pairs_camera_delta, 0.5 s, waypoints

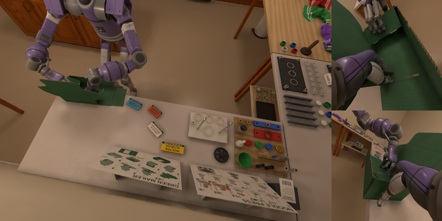R -663 -175 1092, 32 51 80, 82 28 -50, 79, tips 15 2 126, 21 92 125, 4 98 125, -13 106 121. L -475 -96 1094, 20 45 87, 96 -25 -10, 19, tips 14 -40 123, 21 -53 121, 3 -95 124, -12 -72 122. Base. Camera 1826, 5 -41 -91

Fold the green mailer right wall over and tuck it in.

R: position x=-8 y=+20 z=-15 rotation rx=-28.9 ry=-18.3 rz=-16.1 grip=-9 thumb thumb_x=+1 thumb_y=+13 thumb_z=-1 index index_x=+0 index_y=+1 index_z=+0 middle middle_x=+0 middle_y=+3 middle_z=+0 ring ring_x=+1 ring_y=+0 ring_z=+0 | L: position x=+4 y=+3 z=+15 rotation rx=+1.7 ry=+2.4 rz=-1.0 grip=-15 thumb thumb_x=+4 thumb_y=-16 thumb_z=-6 index index_x=-1 index_y=+12 index_z=-6 middle middle_x=+0 middle_y=-1 middle_z=+2 ring ring_x=+0 ring_y=+0 ring_z=+0 | base forward=+0 left=+0 turn_left=+0.0
